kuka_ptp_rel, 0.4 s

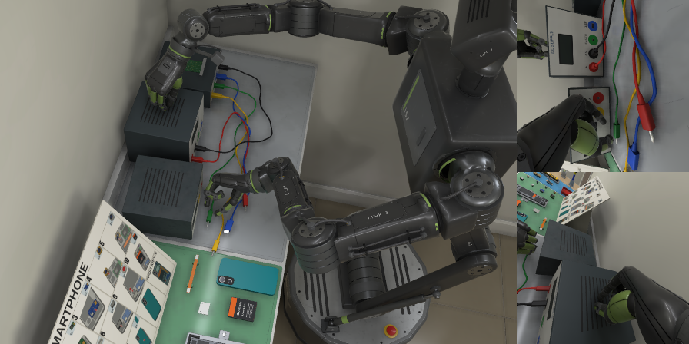R joints 69 31 -56 55 84 -62 -34, 655 -207 165, 4 4 -100, 68 73 6, 0, tips 16 37 124, 16 56 126, 7 44 74, -10 40 66, -21 39 60. L joints 74 13 -115 92 10 -70 53, 535 27 37, 51 48 -72, -70 72 -2, 11, tips 15 -28 124, 16 -65 125, 6 -44 74, -10 -40 66, -21 -39 59. Torso joints 460. Base. Camera 562 750 1345, -10 -53 -84, -100 5 8

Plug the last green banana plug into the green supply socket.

R: PTP_REL {A1 -0.05, A2 -0.02, A3 0.01, A4 -0.05, A5 0.01, A6 0.05, A7 -0.06}
R: SET_thumb({thumb_x -0.5, thumb_y -1.1, thumb_z 0.5})
L: PTP_REL {A1 -0.19, A2 -0.06, A3 -0.35, A4 -0.58, A5 -0.06, A6 0.43, A7 0.66}
L: GRIP(11.3)
